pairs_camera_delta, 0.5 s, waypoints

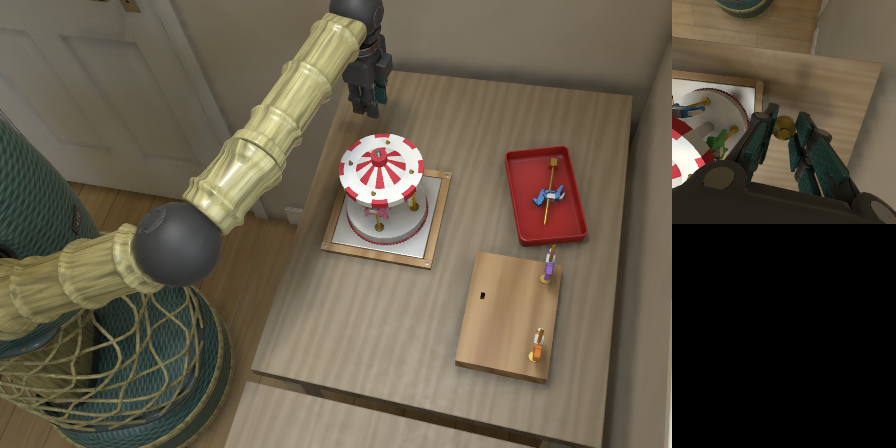R 64 -234 1326, 14 48 87, 43 -82 39, 25. Camera 1177, -15 -49 -86

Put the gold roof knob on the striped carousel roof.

position x=+0 y=+51 z=-113 rotation rx=-3.9 ry=-14.3 rz=-25.2 grip=-25
